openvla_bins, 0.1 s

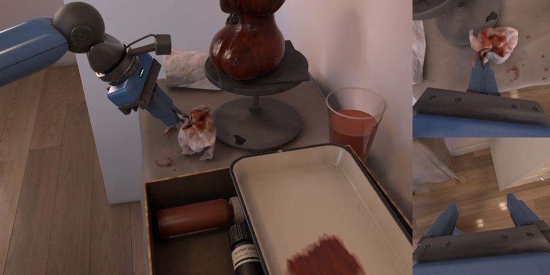R -309 277 316, 53 71 46, 7 50 -86, 94. L -62 -38 882, 57 56 60, -20 80 -56, 3. Camera 540, -5 -81 -59

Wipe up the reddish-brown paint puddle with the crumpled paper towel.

128 128 128 128 128 128 255 130 125 133 141 128 131 16
